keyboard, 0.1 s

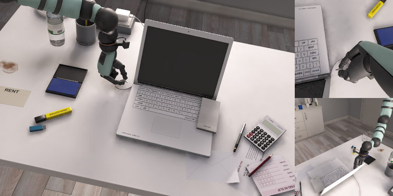R 4 866 859, 60 78 17, -59 58 -57, 0, tips 15 37 124, 21 55 125, 5 45 65, -12 42 58, -28 40 52. Base. Camera 1628, 8 74 67, 99 -11 0

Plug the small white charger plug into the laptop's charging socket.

> d2 f1 s1
